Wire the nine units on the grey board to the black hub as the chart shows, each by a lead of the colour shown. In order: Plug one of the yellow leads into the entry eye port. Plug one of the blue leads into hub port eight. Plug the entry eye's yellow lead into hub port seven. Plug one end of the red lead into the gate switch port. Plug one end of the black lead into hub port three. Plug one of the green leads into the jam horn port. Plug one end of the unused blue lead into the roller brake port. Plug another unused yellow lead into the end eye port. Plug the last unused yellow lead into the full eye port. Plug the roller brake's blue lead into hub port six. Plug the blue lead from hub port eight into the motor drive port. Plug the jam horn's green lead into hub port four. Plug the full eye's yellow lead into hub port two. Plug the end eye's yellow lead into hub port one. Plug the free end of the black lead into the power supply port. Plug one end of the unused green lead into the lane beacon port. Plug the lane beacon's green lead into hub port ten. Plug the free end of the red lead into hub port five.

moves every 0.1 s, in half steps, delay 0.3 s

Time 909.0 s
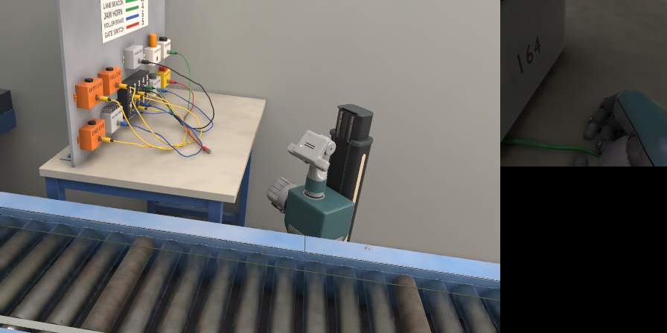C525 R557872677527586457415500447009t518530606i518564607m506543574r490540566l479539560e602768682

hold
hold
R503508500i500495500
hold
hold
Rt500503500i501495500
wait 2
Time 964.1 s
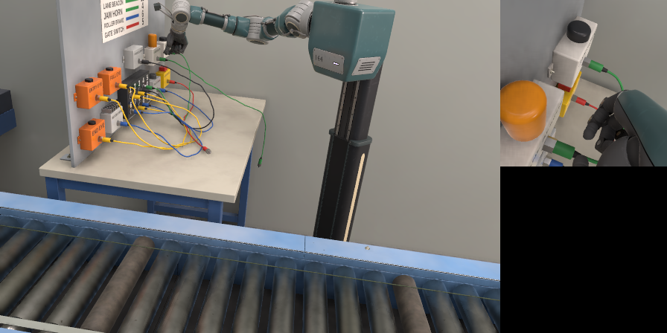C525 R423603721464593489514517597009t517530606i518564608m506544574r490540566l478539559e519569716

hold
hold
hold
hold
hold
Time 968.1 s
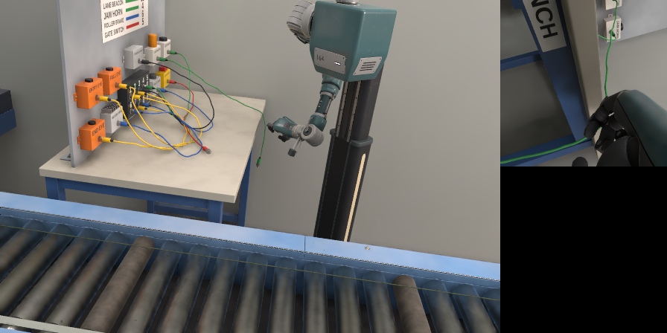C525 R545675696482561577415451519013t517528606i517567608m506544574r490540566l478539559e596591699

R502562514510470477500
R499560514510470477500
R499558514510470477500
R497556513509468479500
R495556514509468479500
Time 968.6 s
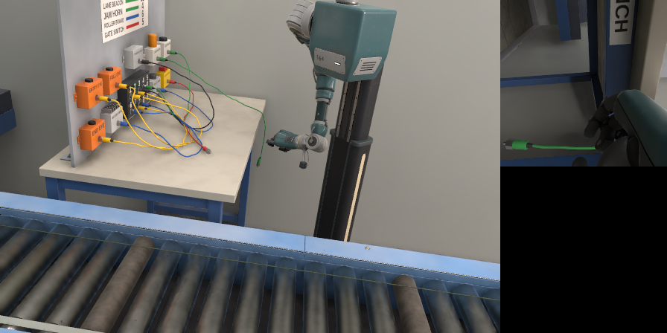C525 R546692701473558577405469490013t517528606i517567608m506544574r490540566l478539559e587596701

R493556515509468479500
R493556515507468480500
R493554515509466482500
R492554514508468483500
R490550513504480488500
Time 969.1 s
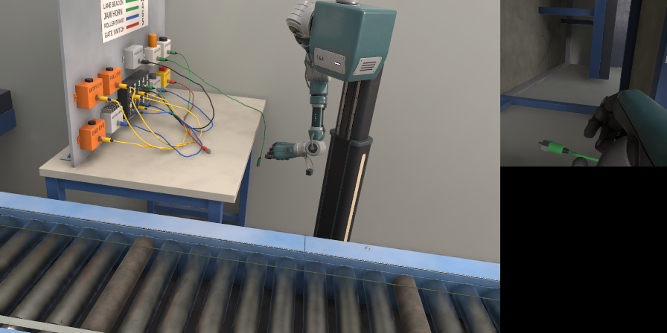C525 R545707705463558573408489461013t517528606i517567608m506544574r490540566l478539559e579601700

R490542510
R495524504
hold
hold
hold
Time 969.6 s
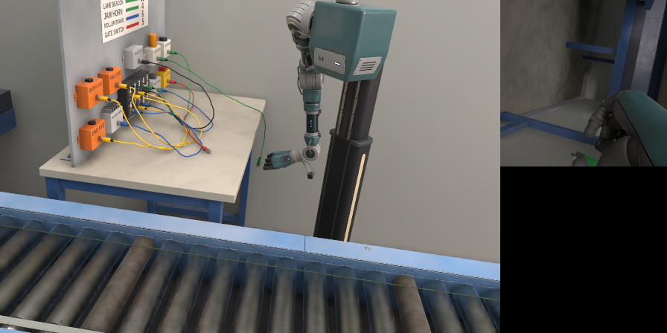C525 R542720709455559568416500445013t517528606i517567608m506544574r490540566l478539559e574608694

hold
hold
R498500499
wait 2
R500500497
hold
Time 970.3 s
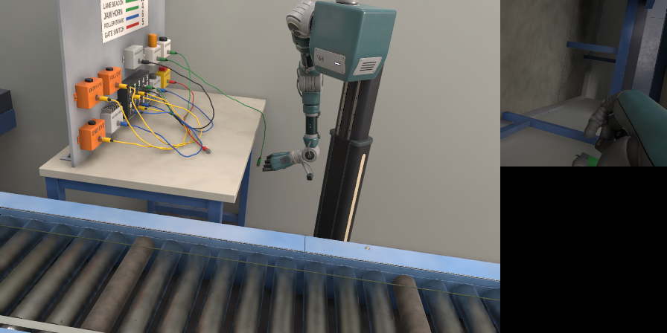C525 R542720709456559568416500445013t517528606i517567608m506544574r490540566l478539559e574609694

hold
R480478513500500507500
R462458524496502515500
R458454528493502515500
R469466521494502511500
R482480511498502506500
hold
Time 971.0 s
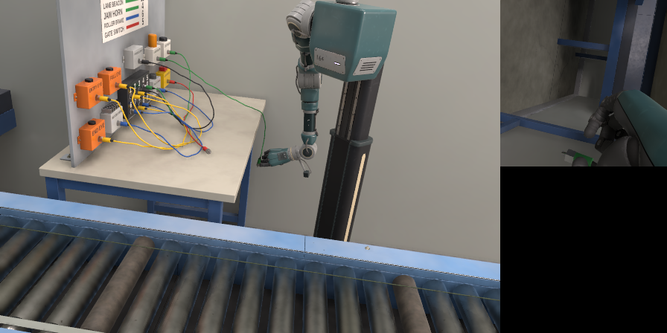C525 R536714713452557566416492446013t517528606i517567608m506544574r490540566l478539559e572605699

R500498497500500503500
hold
hold
R496512505505500504500
R491522508507498508500
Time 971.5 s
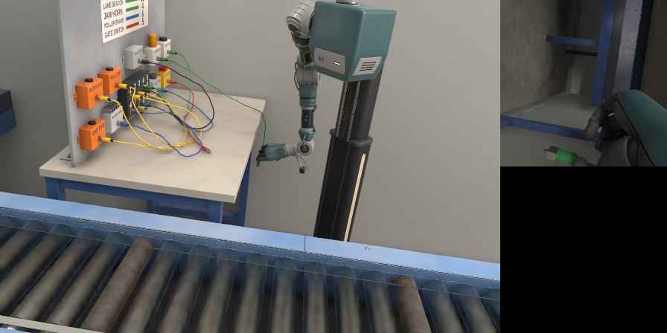C525 R534711714451556566416488447013t517528606i517567608m506544574r490540566l478539559e572604700

R486526515507498508500
R483522519504500505500
R483512522
R488504516
R490498513
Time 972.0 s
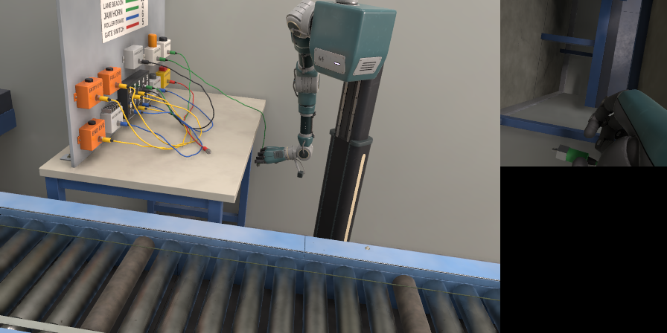C525 R531716718447551568417486446013t517528606i517567608m506544574r490540566l478539559e570612691

R492498507
hold
R500498500
hold
hold
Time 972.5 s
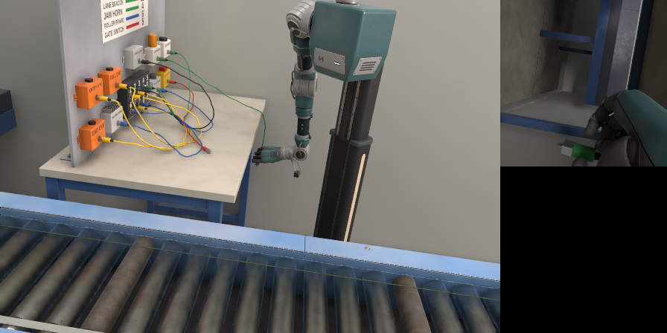C525 R529717721448551568417486446013t517528606i517567608m506544574r490540566l478539559e568613691

hold
hold
hold
hold
hold
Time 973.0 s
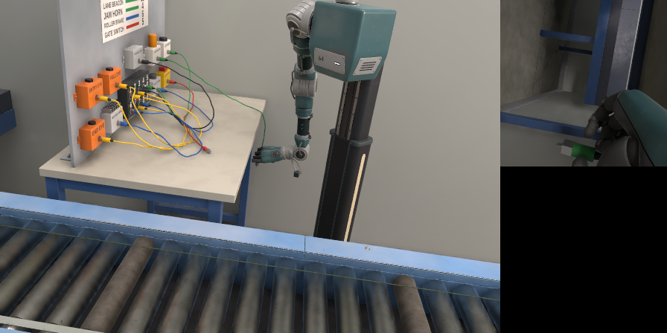C525 R529716721448551568417486446013t517528606i517567608m506544574r490540566l478539559e568613691

hold
hold
hold
hold
R499500502505500504500
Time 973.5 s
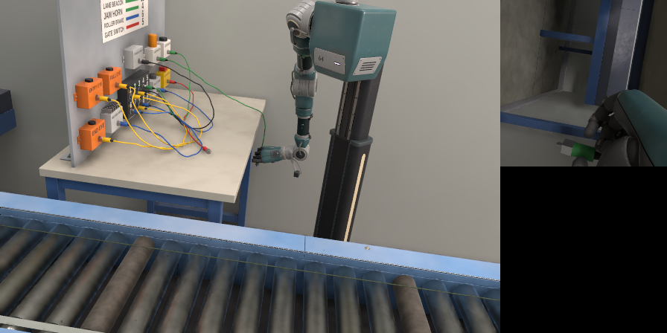C525 R529716721448551568417486446013t517528606i517567608m506544574r490540566l478539559e568613691

R498500503509502504500
R497500500508502503500
R500498500
hold
hold
